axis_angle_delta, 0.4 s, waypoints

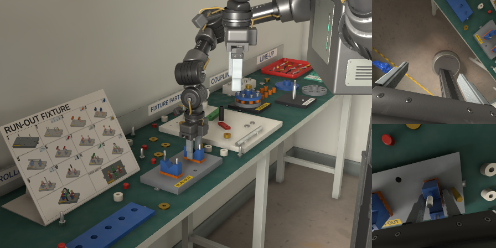R 494 -160 26, 0 0 -100, -55 -84 0, 38. L 400 330 442, 0 0 -100, 0 -100 0, 110. Base. Camera 486 1482 781, 2 -93 -37, -100 -2 0

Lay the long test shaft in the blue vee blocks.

right position: -0.7 -0.6 7.8; rotation: 0.01 0.03 1.00 4.9
left position: 0.0 0.0 0.0
base: 0.0 0.0 0.0
